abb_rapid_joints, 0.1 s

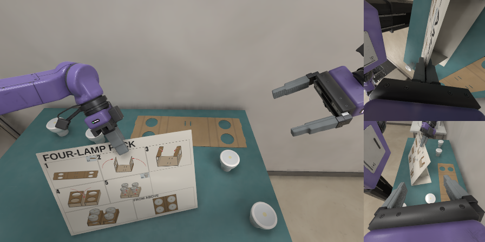R joints 143 85 61 112 125 94 -99, 402 -234 386, 1 85 -53, 97 11 20, 94. L joints 139 54 45 111 119 97 115, 387 174 246, -38 -40 -83, 86 19 -48, 7. Torso joints 785. Base. Camera 130 1 641, 68 1 -73, 2 -100 0
T_ROB_R: MoveAbsJ [143.2,85.2,60.8,112.1,124.7,93.6,-98.7], vmax, fine, tool0;
T_ROB_R: g_MoveTo 94.0;
T_ROB_L: MoveAbsJ [139.2,53.7,45.4,111.0,118.9,97.3,115.4], vmax, fine, tool0;
T_ROB_L: g_MoveTo 7.2;
Set_torso [785.3];
Set_base [0.0,0.0,0.0];

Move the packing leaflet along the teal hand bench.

T_ROB_R: MoveAbsJ [143.2,85.3,60.8,112.2,124.6,93.6,-98.7], vmax, fine, tool0;
T_ROB_L: MoveAbsJ [141.8,54.4,45.6,110.4,118.1,101.2,113.6], vmax, fine, tool0;
T_ROB_L: g_MoveTo 0.0;
Set_base [0.2,0.0,0.0];
